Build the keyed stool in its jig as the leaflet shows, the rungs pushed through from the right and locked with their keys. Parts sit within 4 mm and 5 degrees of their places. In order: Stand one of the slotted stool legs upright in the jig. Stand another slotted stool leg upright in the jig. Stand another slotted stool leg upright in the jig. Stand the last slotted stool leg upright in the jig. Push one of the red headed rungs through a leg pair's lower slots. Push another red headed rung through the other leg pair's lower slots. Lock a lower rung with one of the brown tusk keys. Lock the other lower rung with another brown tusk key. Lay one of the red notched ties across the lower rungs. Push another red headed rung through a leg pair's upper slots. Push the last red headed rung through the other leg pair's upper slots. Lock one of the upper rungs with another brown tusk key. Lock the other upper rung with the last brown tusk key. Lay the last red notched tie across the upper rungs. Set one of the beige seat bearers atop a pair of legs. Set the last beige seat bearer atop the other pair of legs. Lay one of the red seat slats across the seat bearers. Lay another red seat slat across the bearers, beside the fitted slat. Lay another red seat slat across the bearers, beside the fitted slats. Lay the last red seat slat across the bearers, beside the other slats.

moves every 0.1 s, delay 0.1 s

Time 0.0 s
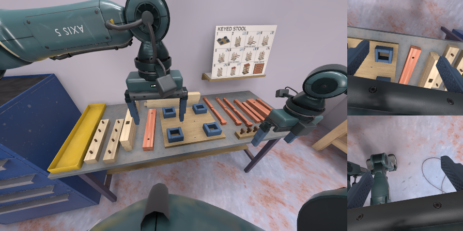C541 R582582311500600500599500513110e629512254 L490554310500600501401500488110e418511294 E494541

hold
R505496494499503499500
R514490486496507498500
R523486475495510498500e496483469
R531485466496512498500e490473454
R534487460499512499500e484472441
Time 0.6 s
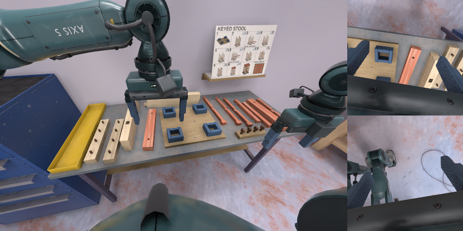C541 R591577302502600494600498500110e628507242 L490554309500600501401500488110e418511294 E494541

R533490458502510500500
R526493462504507501500
R517494467504504502500e481498448
R508496479e490505468
R503499491
